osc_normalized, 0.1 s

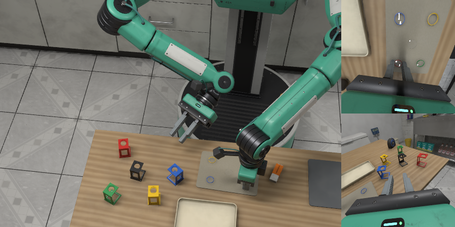R 675 -148 71, 79 -48 -38, -52 -85 0, 27. L 761 75 17, 0 1 -100, -100 9 0, 21. Camera 1573 43 1382, -59 -14 -79, -20 98 -2

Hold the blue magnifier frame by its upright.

[0.038, 0.029, 0.000, 0.000, 0.002, -0.014, 0.51, 0.000, -0.001, 0.056, 0.000, 0.000, 0.014, 0.71]
